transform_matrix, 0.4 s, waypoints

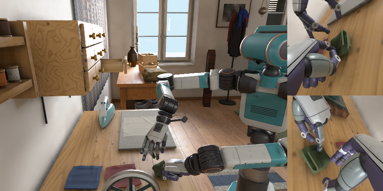R 560 -303 64, 0 0 -100, 99 11 0, 37, tips 16 15 122, 21 66 123, 4 68 123, -14 120 112, -32 109 94. L 616 -198 15, 10 -18 -98, 3 98 -18, 0, tips 33 -78 94, 29 -107 117, 5 -29 74, -8 -26 69, -19 -28 64. Camera 1149 123 570, -72 -62 -31, -65 76 0
right matrix: -0.115 0.993 0.004 0.560 0.993 0.115 0.001 -0.303 0.000 0.004 -1.000 0.064; gripper: 0.037; thumb: 0.016 0.015 0.122; index: 0.021 0.066 0.123; middle: 0.004 0.068 0.123; ring: -0.014 0.120 0.112; little: -0.032 0.109 0.094
left matrix: -0.995 0.030 0.096 0.616 0.012 0.983 -0.181 -0.198 -0.100 -0.179 -0.979 0.015; gripper: 0.000; thumb: 0.033 -0.078 0.094; index: 0.029 -0.107 0.117; middle: 0.005 -0.029 0.074; ring: -0.008 -0.026 0.069; little: -0.019 -0.028 0.064

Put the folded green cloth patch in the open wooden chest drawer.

right matrix: -0.111 0.994 0.006 0.560 0.994 0.111 0.005 -0.303 0.004 0.006 -1.000 0.064; index: 0.021 0.067 0.123
left matrix: -0.995 0.029 0.093 0.618 0.012 0.984 -0.178 -0.192 -0.097 -0.176 -0.980 0.041; thumb: 0.033 -0.078 0.095; index: 0.029 -0.109 0.116; ring: -0.009 -0.026 0.069; little: -0.019 -0.029 0.065
